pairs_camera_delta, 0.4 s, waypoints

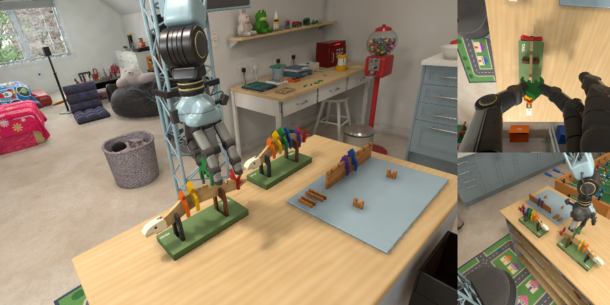R -62 21 730, 13 90 42, 62 26 -74, 17, tips 0 -21 175, 30 95 176, 0 19 178, -30 95 176. Camera 542, -10 -89 -44

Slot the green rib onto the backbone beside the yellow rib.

position x=-18 y=+26 z=+2 rotation rx=-0.1 ry=+0.1 rz=+0.1 grip=-15 thumb thumb_x=+0 thumb_y=+21 thumb_z=-9 index index_x=+0 index_y=+0 index_z=+0 middle middle_x=+0 middle_y=-34 middle_z=-17 ring ring_x=+0 ring_y=+0 ring_z=+0
